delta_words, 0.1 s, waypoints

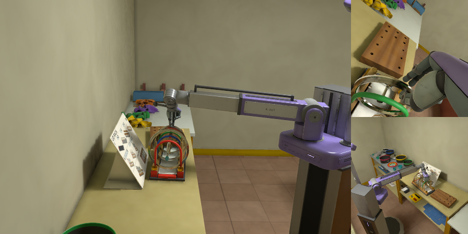R -12 611 1848, 2 100 4, 15 -4 99, 18, tips 15 31 122, 23 64 123, 6 64 123, -9 31 78, -18 31 69. Base. Camera 1659, 1 29 96, 100 -2 0

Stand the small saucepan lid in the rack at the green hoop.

R right 2 up 16 near 7 tipaway 1 open 9t500494500i501506500m500506500r500500501l500501502 B500500500
